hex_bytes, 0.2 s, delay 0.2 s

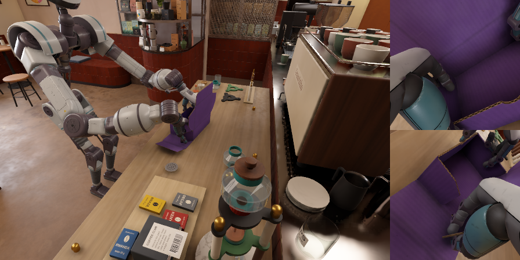R -48 671 874, 19 97 -13, 34 6 94, 26, tips 16 54 150, 30 67 151, -4 132 154. L -1 643 1125, 10 99 8, -93 6 37, 54, tips 21 -6 153, 22 -106 155, 9 -55 92. Base. Camera 693, 1 57 82, 100 -1 0

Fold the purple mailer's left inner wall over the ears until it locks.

7F07F8797800800800B2C8007E280580980F80180C7BE8038368087F27CE9098058C4800800800800800800800800800800800800
